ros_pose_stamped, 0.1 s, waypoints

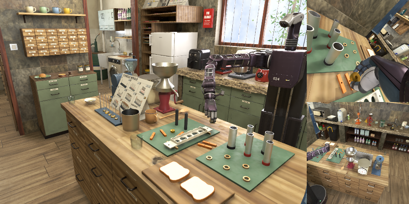R 599 -204 1045, -1 0 -100, 78 62 -1, 20, tips 13 23 104, 20 56 106, 5 55 105, -9 35 47, -18 35 43. Base. Camera 1618 302 1537, -69 -64 -33, -68 73 -1
pose: {position: {x: 0.5986, y: -0.2038, z: 1.0451}, orientation: {x: -0.436, y: -0.900, z: 0.002, w: 0.005}}
gripper: {position: 0.0200}
thumb: {thumb_x: 0.0128, thumb_y: 0.0226, thumb_z: 0.1044}
index: {index_x: 0.0202, index_y: 0.0556, index_z: 0.1056}
middle: {middle_x: 0.0047, middle_y: 0.0549, middle_z: 0.1055}
ring: {ring_x: -0.0087, ring_y: 0.0354, ring_z: 0.0471}
little: {little_x: -0.0183, little_y: 0.0350, little_z: 0.0429}
base: {forward: 0.0000, left: 0.0000, turn_left: 0.000}

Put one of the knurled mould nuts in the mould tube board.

pose: {position: {x: 0.6172, y: -0.1677, z: 1.0423}, orientation: {x: -0.442, y: -0.897, z: 0.000, w: 0.003}}
gripper: {position: 0.0059}
thumb: {thumb_x: 0.0139, thumb_y: 0.0359, thumb_z: 0.1007}
index: {index_x: 0.0192, index_y: 0.0497, index_z: 0.1041}
middle: {middle_x: 0.0046, middle_y: 0.0493, middle_z: 0.1035}
ring: {ring_x: -0.0079, ring_y: 0.0347, ring_z: 0.0477}
little: {little_x: -0.0178, little_y: 0.0340, little_z: 0.0427}
base: {forward: 0.0001, left: 0.0008, turn_left: 0.000}
